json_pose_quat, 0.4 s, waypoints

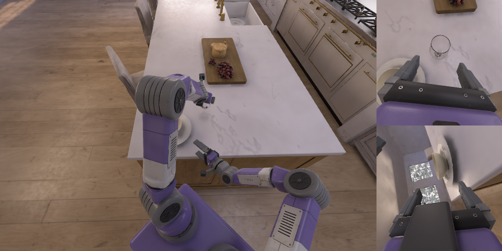R 335 276 1029, 9 97 -21, -2 -21 -98, 94. L 518 406 1175, 56 27 -78, 43 -90 0, 94. Camera 21 49 1816, 41 39 -83, 69 -73 0
{"right": {"position": [0.335, 0.276, 1.029], "rotation": [0.627, -0.778, 0.033, -0.029], "gripper": 0.094}, "left": {"position": [0.518, 0.406, 1.175], "rotation": [0.073, -0.921, -0.209, -0.320], "gripper": 0.094}}

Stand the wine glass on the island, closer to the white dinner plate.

{"right": {"position": [0.336, 0.277, 1.028]}, "left": {"position": [0.506, 0.400, 1.199], "rotation": [0.073, -0.922, -0.209, -0.318]}}
